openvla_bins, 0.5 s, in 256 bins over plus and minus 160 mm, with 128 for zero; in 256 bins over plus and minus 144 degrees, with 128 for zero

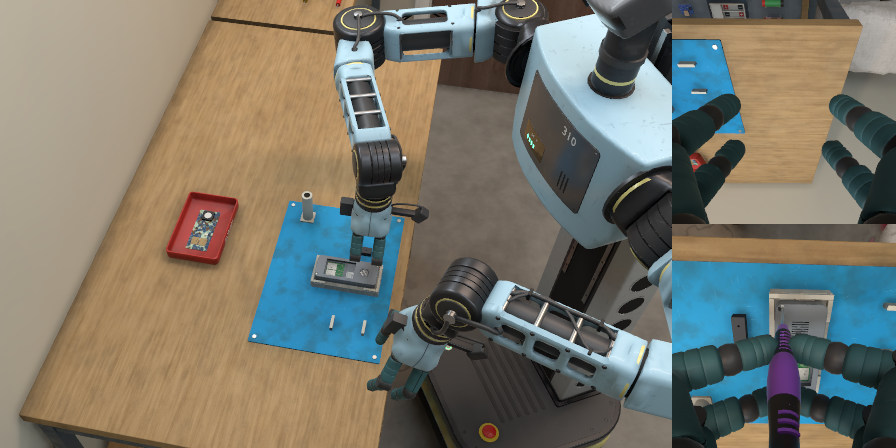R 57 44 1309, -2 62 78, -15 77 -62, 3, tips 18 -10 107, 19 9 108, -19 5 109, -19 -5 109. L 77 200 1060, -34 53 78, -19 77 -61, 58, tips 19 37 131, 19 -36 131, -19 -37 131, -19 36 131. Base. Camera 1135, 0 -62 -79

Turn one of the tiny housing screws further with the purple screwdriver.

128 128 128 128 128 128 0 128 128 128 128 128 128 128 128 128 128 128 128 128 128 128 128 128 128 132 128 128 128 128 128 128 128 128 128 128 128 128 128 128 128
